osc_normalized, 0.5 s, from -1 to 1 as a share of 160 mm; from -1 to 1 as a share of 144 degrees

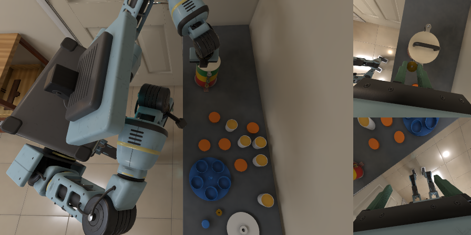R 361 57 294, 0 0 -100, 0 -100 0, 110. L 397 394 244, -11 32 -94, 94 33 0, 26. Base. Camera 521 -117 943, -18 30 -94, 93 37 -6

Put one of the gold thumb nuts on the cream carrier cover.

[0.000, 0.000, 0.000, 0.000, 0.000, 0.000, -1.00, 0.241, 0.026, -0.007, 0.000, 0.000, 0.090, 1.00, 0.000, 0.000, 0.000]
